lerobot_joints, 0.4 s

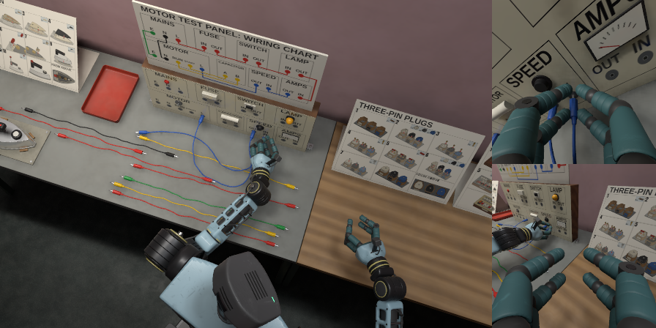R joints 10 53 -13 124 87 -41 62, 501 -129 210, 55 78 -29, 82 -58 0, 22, tips 18 -19 131, 19 19 131, -19 20 131, -19 -19 131. L joints 6 0 -9 97 -55 -47 109, 610 289 63, 84 48 -25, 26 -77 -59, 3, tips 19 10 131, 19 -10 131, -19 -11 131, -19 12 132. Torso joints 662. Base. Camera -62 -97 1682, 32 22 -92, 61 -79 2
{"right_j1.pos": 10.4, "right_j2.pos": 53.2, "right_j3.pos": -12.7, "right_j4.pos": 123.7, "right_j5.pos": 87.2, "right_j6.pos": -40.7, "right_j7.pos": 62.2, "right_grip.pos": 20, "right_thumb_x.pos": 18.5, "right_thumb_y.pos": -19.1, "right_thumb_z.pos": 131.3, "right_index_x.pos": 18.6, "right_index_y.pos": 19.4, "right_index_z.pos": 131.2, "right_middle_x.pos": -18.6, "right_middle_y.pos": 19.6, "right_middle_z.pos": 131.1, "right_ring_x.pos": -18.6, "right_ring_y.pos": -19.0, "right_ring_z.pos": 130.7, "left_j1.pos": 5.7, "left_j2.pos": 0.3, "left_j3.pos": -9.2, "left_j4.pos": 97.0, "left_j5.pos": -54.8, "left_j6.pos": -47.1, "left_j7.pos": 109.3, "left_grip.pos": 3, "left_thumb_x.pos": 18.6, "left_thumb_y.pos": 9.6, "left_thumb_z.pos": 131.0, "left_index_x.pos": 18.6, "left_index_y.pos": -9.6, "left_index_z.pos": 131.3, "left_middle_x.pos": -18.6, "left_middle_y.pos": -11.2, "left_middle_z.pos": 131.5, "left_ring_x.pos": -18.6, "left_ring_y.pos": 11.5, "left_ring_z.pos": 131.6, "t1.pos": 661.7, "forward.pos": 0.0, "left.pos": 0.0, "turn_left.pos": 0.0}

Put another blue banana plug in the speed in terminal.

{"right_j1.pos": 10.5, "right_j2.pos": 53.1, "right_j3.pos": -12.8, "right_j4.pos": 123.6, "right_j5.pos": 87.2, "right_j6.pos": -40.7, "right_j7.pos": 62.1, "right_grip.pos": 20, "right_thumb_x.pos": 18.5, "right_thumb_y.pos": -19.2, "right_thumb_z.pos": 131.3, "right_index_x.pos": 18.6, "right_index_y.pos": 19.4, "right_index_z.pos": 131.1, "right_middle_x.pos": -18.6, "right_middle_y.pos": 19.9, "right_middle_z.pos": 131.2, "right_ring_x.pos": -18.6, "right_ring_y.pos": -19.3, "right_ring_z.pos": 130.8, "left_j1.pos": 6.9, "left_j2.pos": 0.5, "left_j3.pos": -8.9, "left_j4.pos": 95.6, "left_j5.pos": -54.5, "left_j6.pos": -46.5, "left_j7.pos": 109.4, "left_grip.pos": 3, "left_thumb_x.pos": 18.6, "left_thumb_y.pos": 9.4, "left_thumb_z.pos": 131.3, "left_index_x.pos": 18.6, "left_index_y.pos": -9.7, "left_index_z.pos": 131.3, "left_middle_x.pos": -18.6, "left_middle_y.pos": 12.3, "left_middle_z.pos": 119.5, "left_ring_x.pos": -18.6, "left_ring_y.pos": -12.5, "left_ring_z.pos": 119.6, "t1.pos": 661.7, "forward.pos": 0.0, "left.pos": 0.0, "turn_left.pos": 0.0}
